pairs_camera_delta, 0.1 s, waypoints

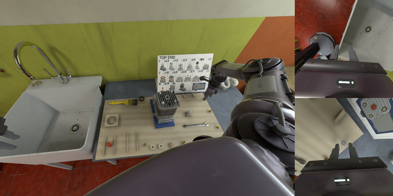R 445 -6 851, 0 62 79, 56 -65 51, 30. L -518 170 426, 0 61 79, -36 -74 57, 30. Base. Head -28 52. Camera 1494, 0 -61 -79

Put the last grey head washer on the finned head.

R: position x=+0 y=+10 z=+12 rotation rx=+0.4 ry=-0.3 rz=-0.3 | L: position x=+0 y=+0 z=+0 rotation rx=+0.1 ry=-0.6 rz=-0.2 | base forward=-1 left=+1 turn_left=+0.0 | head pan=+0.5 tilt=+0.0
